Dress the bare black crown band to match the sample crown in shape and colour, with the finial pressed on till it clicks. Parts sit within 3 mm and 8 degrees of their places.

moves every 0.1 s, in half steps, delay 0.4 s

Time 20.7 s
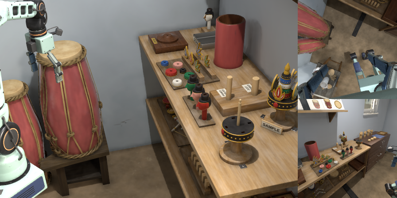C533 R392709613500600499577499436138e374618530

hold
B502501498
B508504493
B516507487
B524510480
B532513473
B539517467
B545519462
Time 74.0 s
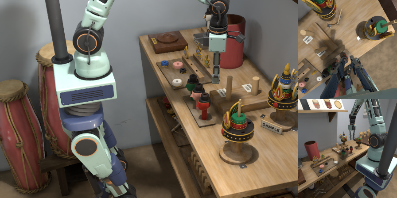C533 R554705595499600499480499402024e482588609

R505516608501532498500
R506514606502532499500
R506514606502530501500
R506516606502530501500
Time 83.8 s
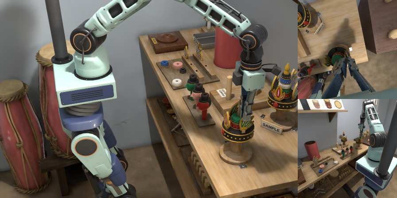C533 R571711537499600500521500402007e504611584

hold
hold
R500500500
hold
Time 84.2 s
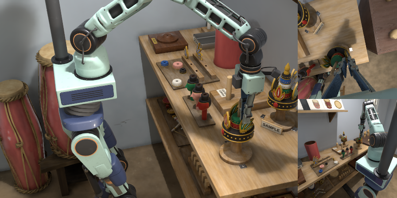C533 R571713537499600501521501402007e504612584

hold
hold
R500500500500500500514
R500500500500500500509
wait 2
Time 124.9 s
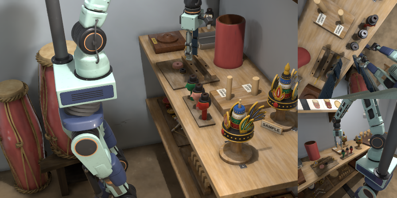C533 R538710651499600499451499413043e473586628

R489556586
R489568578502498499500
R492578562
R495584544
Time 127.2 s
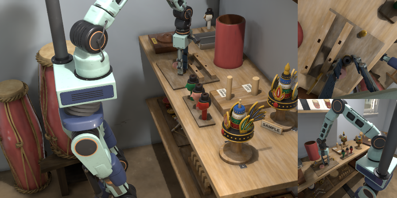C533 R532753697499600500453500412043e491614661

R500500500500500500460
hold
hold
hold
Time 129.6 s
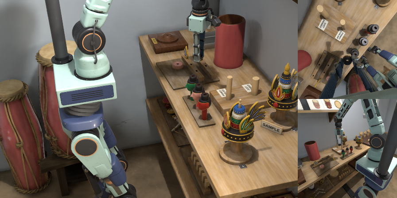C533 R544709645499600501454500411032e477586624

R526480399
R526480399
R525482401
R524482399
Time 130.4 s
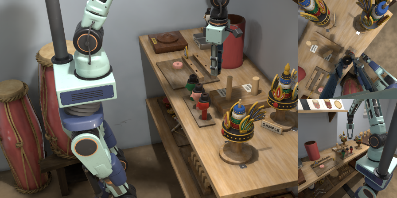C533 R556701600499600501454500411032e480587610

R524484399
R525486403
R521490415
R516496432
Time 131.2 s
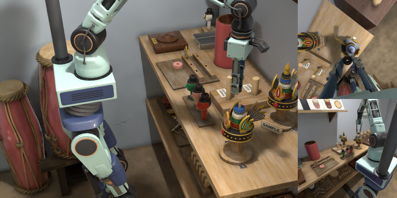C533 R567693553499600501454500411032e493598593

R500502500
hold
hold
hold
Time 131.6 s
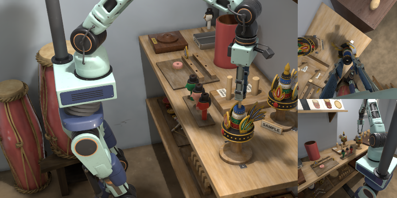C533 R568695547499600500454500411032e495600590

hold
R500508500
R500518500
R500522500
R500522500
R500520500
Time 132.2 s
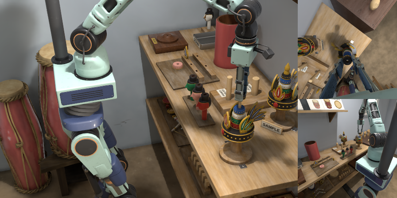C533 R568695547499600500454500411032e495600590

R498518501
R500516500
R500514500
R500512500
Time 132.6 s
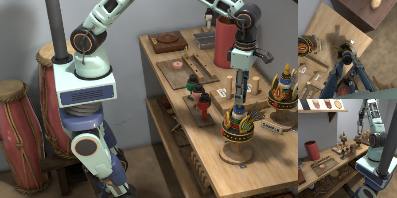C533 R568699547499600500454500411032e496601590

R500512500
R500508500
hold
hold
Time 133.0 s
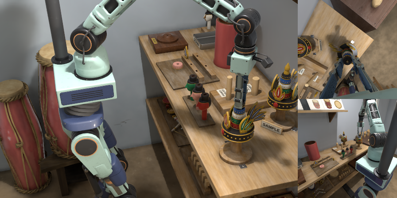C533 R568703547499600500454500411032e497602589

R500500500500500500514
R500500500500500500508
hold
R500500500
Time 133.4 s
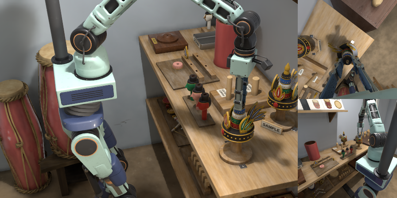C533 R568704547499600500454500411032e497603589

R500488500
R500464500
R496442513500498500500
R487430536500494500500
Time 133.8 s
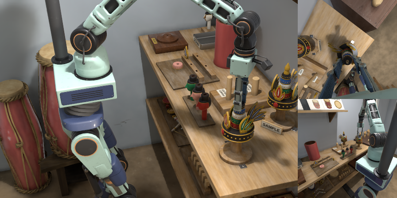C533 R568704547499600500454500411040e497603589

R477438564500490500492
R468458586499486502500
R464478598499484502500
R463490602502482501500
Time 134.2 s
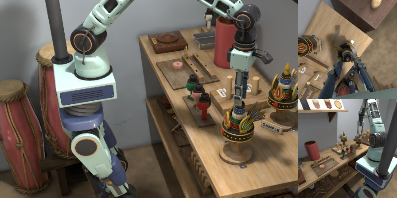C533 R568697548500600500454500411040e495600590

R463496602502482501500
R463500604499484502500
R463500604499484502500
R463500604502482501500
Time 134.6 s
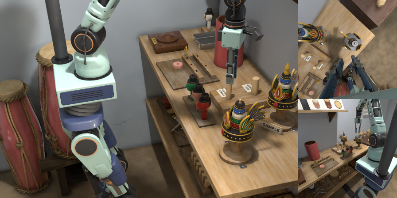C533 R562687566500600499463499407032e484590599

R463500604502482501500
R465500604501484502500
R467500603501484502500
R468502605502482501500
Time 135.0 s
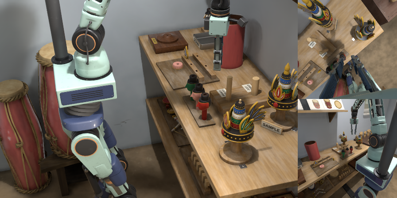C533 R555687586500600499474499403032e473584607

R470500606502482501500
R472500607502484501500
R479502606502484501500
R485502606501482502500
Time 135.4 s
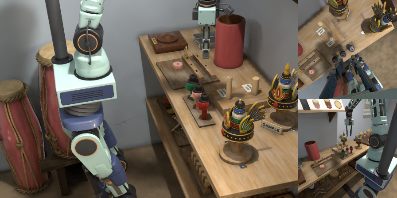C533 R547687609500600499487499401032e465581612

R493508608499482502500
R501522607500484500500
R503544595502486501500
R505566581502488499500
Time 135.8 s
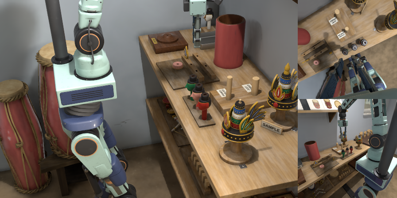C533 R540687635500600499502499400032e462580616

R504584562502490499500
R503596547502492501500
R503604532
R502608521502498499500
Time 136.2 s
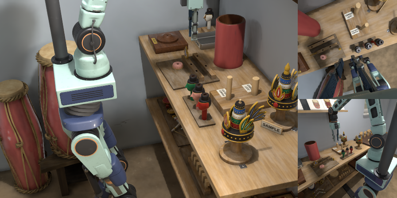C533 R539692658499600499514499401032e469583623

R500606513502498499500
R500600506e550542521
R502586501e543538517
R501562498501500498500e530528513
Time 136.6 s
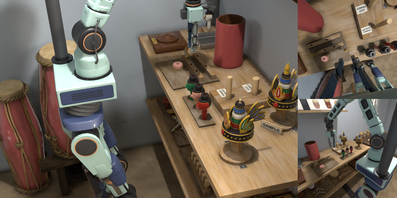C533 R540713670499600499520499402032e481590631

R500536500
R500514500
hold
hold
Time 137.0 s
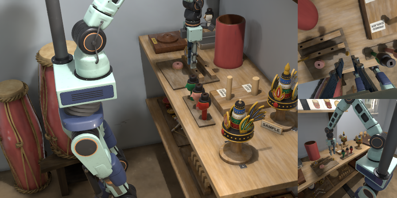C533 R540733672499600499521500402032e492600637

hold
hold
hold
hold
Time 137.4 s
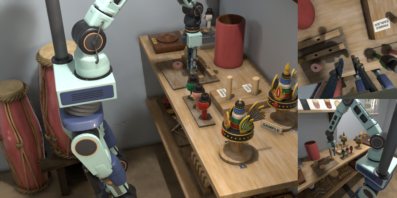C533 R540739672499600500521500402032e494602638

R500514500
R500530500
R500538500
R500538500
R500538500
R500536500
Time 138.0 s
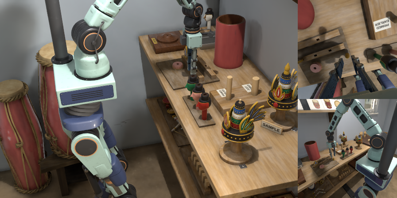C533 R540741672499600500521500402032e495602638

R500532500
R498526499
R500514500
R500504500
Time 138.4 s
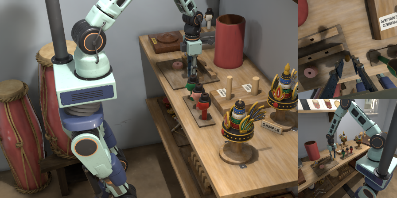C533 R540750672499600500521500402032e499607641

hold
R498500499500500500468
hold
R500500500
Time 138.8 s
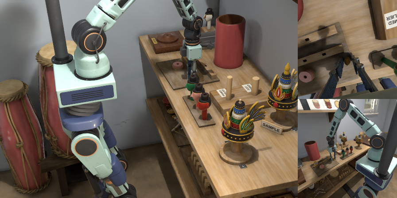C533 R540754672499600500521500402032e501611642

hold
hold
hold
hold
hold
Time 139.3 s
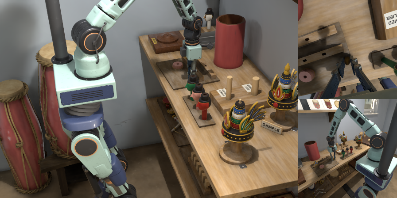C533 R540754671499600500521500402021e501611643

R500476500
R500446500
R499418498
R500404494
R500394492
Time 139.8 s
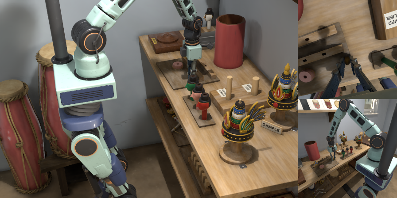C533 R540754672499600500521500402020e501611642

R500392487499502502500
R498394479499504502500
R498394470499504502500
R497398461499504502500
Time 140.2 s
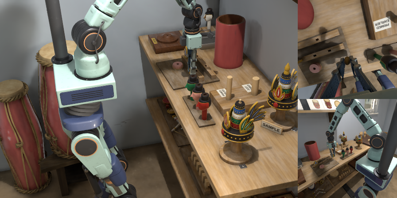C533 R540741671500600500521500402020e493601637

R498404449499508502500
R496420430499510502500
R496438415498510501500
R498458401498514499500
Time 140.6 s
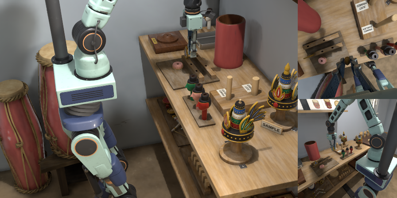C533 R540717667500600500519500402020e481590629

R504478395500516500500
R511490393499514502500
R520494391498514501500
R526496391498516501500
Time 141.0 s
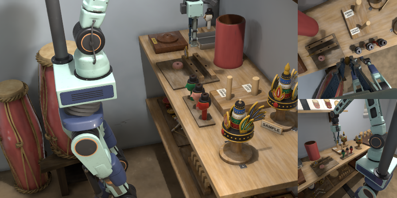C533 R539696652500600500513500401020e469583621

R530496394498516499500
R532496393498514499500
R533496395500514500500
R536498394500516500500
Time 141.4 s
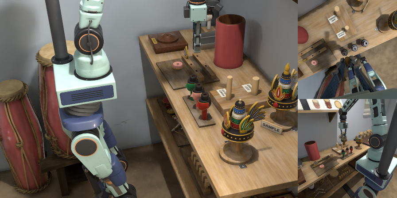C533 R540693631499600500503500400020e464581615

R537500396498516499500
R537498396498514499500
R537498396499514498500
R538500394499516498500
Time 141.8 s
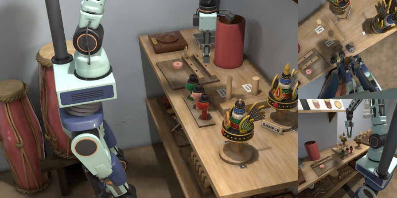C533 R548691605499600500490500401020e469583610

R540500395498516499500
R539502397498516499500
R536504400498514499500
R533506410499512498500
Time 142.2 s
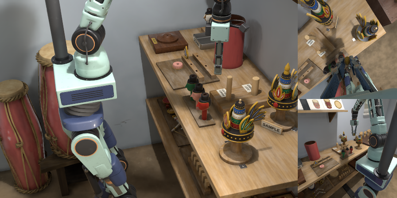C533 R556691582499600501478500402020e478587604

R528508427499510498500
R516512455498508499500
R508516479
R504510495
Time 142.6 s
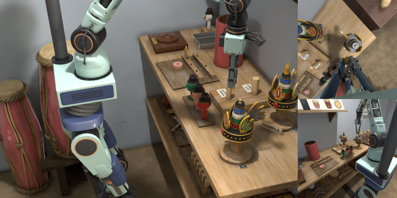C533 R564692559498600500467500406020e489595595

hold
hold
hold
hold
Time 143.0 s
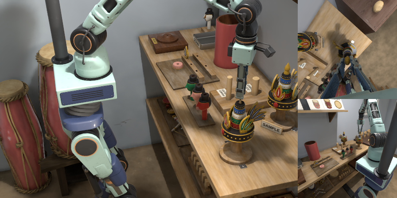C533 R568694548499600500461500408020e495600590

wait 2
R500504500
R500508500
R500510500
R500510500
R498510499
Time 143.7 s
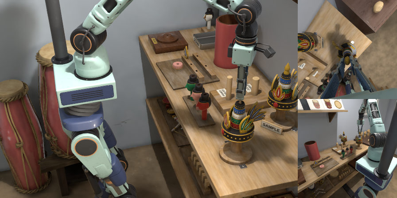C533 R568695548499600500462499408020e495600590

R498510499
R500510500
R502510501
R500510500
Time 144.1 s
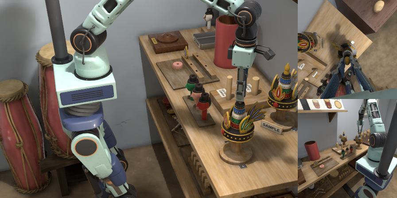C533 R568696547499600500462499408020e495601589

R499510502
hold
R500504500500500500500
R500502500
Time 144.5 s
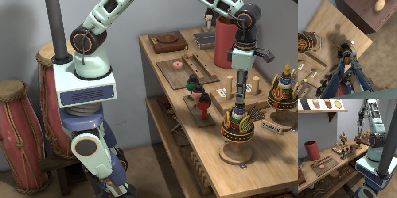C533 R568699547499600500461499408020e496601589

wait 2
R501502502500500500515
R501502502500500500512
R500500500
hold
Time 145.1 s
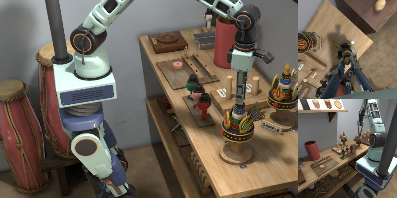C533 R568699547499600500462500408020e496601589

R501488498
R500470500
R500448500
R500428500
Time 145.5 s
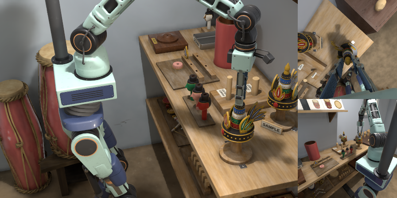C533 R568700548499600500462500408032e496601589

R491424503
R474432511
R451450523500500500538
R433470534
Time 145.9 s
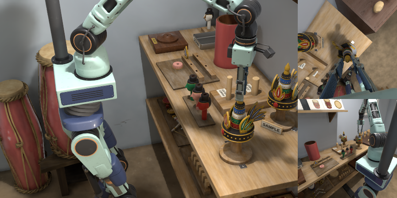C533 R568693548500600500462500408032e494600590

R424486538
R425496536
R437500529
R456500520501500502500
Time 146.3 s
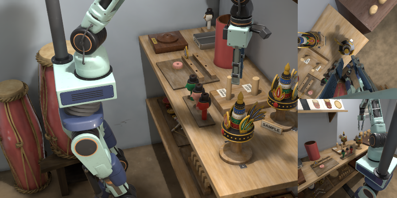C533 R563679550500600500462500408034e487593593

R476500512
hold
R498500501
hold
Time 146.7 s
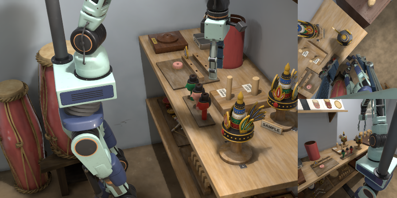C533 R547677558500600499462500408070e471584599

R500500500
hold
hold
hold
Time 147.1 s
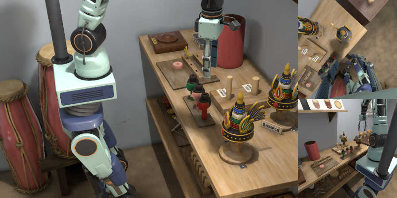C533 R544677559500600500462500408070e469583600

hold
hold
hold
hold
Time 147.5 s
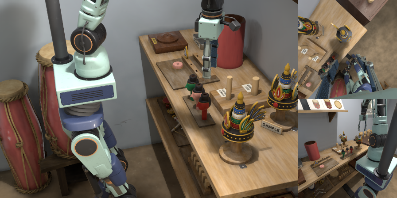C533 R544677560499600500462500408070e469583600

hold
